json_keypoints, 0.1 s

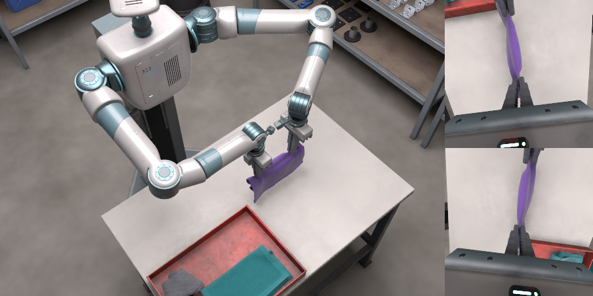R 534 115 151, 1 7 -100, 100 0 1, 5. L 535 288 151, 1 -7 -100, -100 0 -1, 6. Base. Camera 1256 -505 1690, -48 31 -82, 61 79 -6
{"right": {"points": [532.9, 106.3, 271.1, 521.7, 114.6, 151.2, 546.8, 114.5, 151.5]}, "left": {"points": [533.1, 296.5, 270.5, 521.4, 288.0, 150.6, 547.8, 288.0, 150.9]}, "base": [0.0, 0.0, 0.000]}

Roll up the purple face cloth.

{"right": {"points": [492.8, 106.3, 235.0, 499.2, 114.2, 115.0, 519.0, 114.0, 117.7]}, "left": {"points": [493.5, 297.3, 234.8, 499.6, 288.6, 114.8, 519.4, 288.8, 117.5]}}
